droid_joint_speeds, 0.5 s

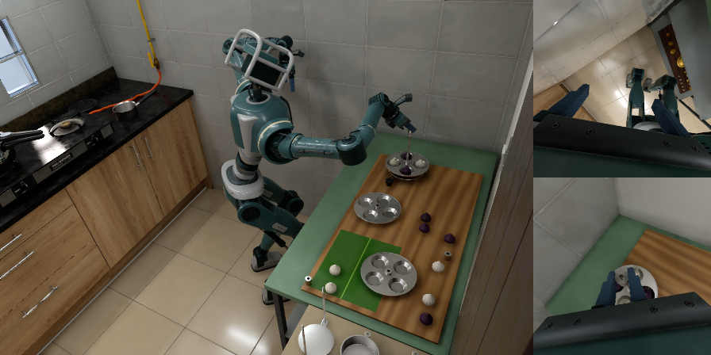R joints 114 56 -103 106 -113 67 59, 581 -271 236, 70 -4 -71, -5 -100 0, 20. L joints 13 116 21 133 132 -96 47, 251 299 267, 0 0 -100, 0 -100 0, 110. Torso joints 294. Base. Camera -265 -1489 1143, 15 78 -61, 95 -27 -12

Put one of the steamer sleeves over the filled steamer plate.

[-0.04, 0.00, -0.01, 0.01, -0.04, -0.03, 0.03, 0.87, 0.00, 0.00, 0.00, 0.00, 0.00, 0.00, 0.00, 0.00, 0.000, 0.000, 0.000, 0.000]
